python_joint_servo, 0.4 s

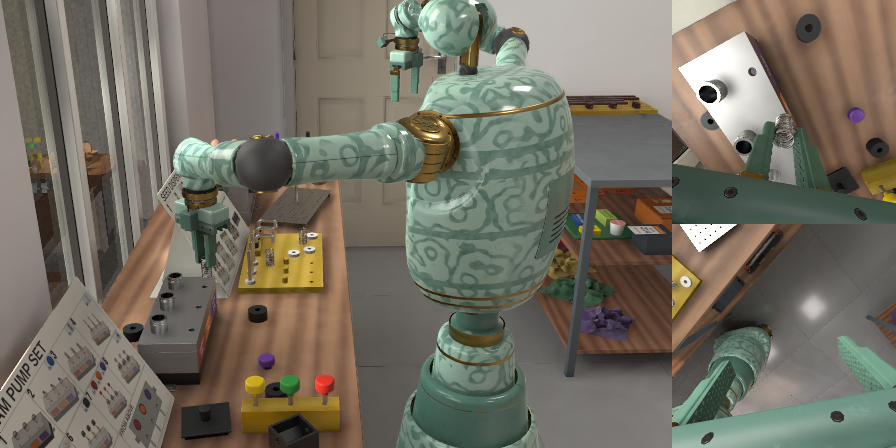R joints 147 73 -123 102 153 -129 74, 404 -429 365, 0 0 -100, 0 -100 0, 110. L joints 113 68 -118 102 -113 91 -91, 447 395 173, 0 -1 -100, -99 11 0, 21. Torso joints 358. Base. Camera -491 1448 807, 48 -80 -37, -86 -51 0
right.servo_j([2.560, 1.271, -2.143, 1.788, 2.675, -2.254, 1.287])
right.gripper.move(0.110)
left.servo_j([1.968, 1.190, -2.065, 1.789, -1.975, 1.589, -1.589])
left.gripper.move(0.021)
torso.move(0.358)
base.move(0.000, 0.000, 0.000)

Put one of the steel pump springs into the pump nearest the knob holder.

right.servo_j([2.559, 1.271, -2.143, 1.788, 2.674, -2.253, 1.287])
left.servo_j([2.012, 1.274, -2.135, 1.554, -1.942, 1.589, -1.880])
left.gripper.move(0.000)
